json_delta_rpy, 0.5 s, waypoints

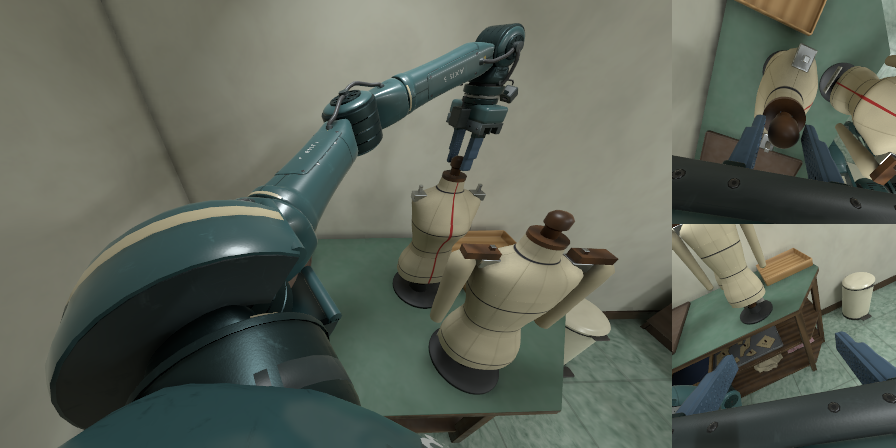R 320 -315 977, 57 71 -42, 75 -66 -9, 110. L 571 385 1176, -1 0 -100, -32 -95 0, 41. Base. Head 61 37. Camera 72 76 1376, 39 70 -60, 87 -49 0

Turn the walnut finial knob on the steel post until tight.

{"left": {"position": {"x": -0.3, "y": -0.3, "z": -0.1}, "rotation": {"roll": 0.0, "pitch": 0.0, "yaw": 5.4}, "grip": 0.31}, "base": {"forward": -0.2, "left": 0.1, "turn_left": 0.0}}
